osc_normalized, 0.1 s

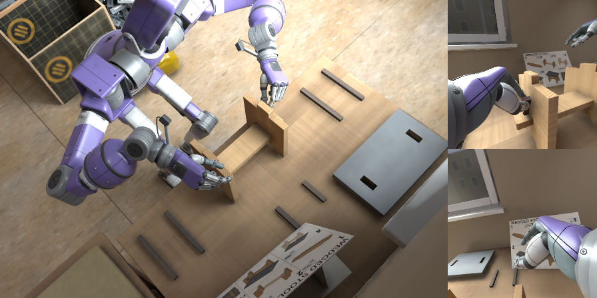R 584 -215 290, 49 59 -65, 87 -43 26, 19, tips 15 23 124, 15 71 125, 6 43 74, -10 40 66. L 511 80 154, 20 -64 -74, -89 20 -41, 0, tips 17 -37 124, 18 -57 125, 7 -45 63, -10 -43 56. Base. Camera 965 -508 1332, -36 29 -89, 79 61 -12

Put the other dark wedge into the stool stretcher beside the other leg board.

[0.000, 0.000, 0.000, 0.000, 0.000, 0.000, 0.61, 0.000, 0.000, 0.000, 0.000, 0.000, 0.000, 0.000, 0.000, 0.000, 0.000, 0.000, 0.000, 0.011, 0.001, 0.006, 0.008, 0.047, 0.001, 1.00, 0.000, 0.000, 0.000, 0.000, 0.000, 0.000, 0.000, 0.000, 0.000, 0.000, 0.000, 0.000, 0.000, 0.000, 0.000]
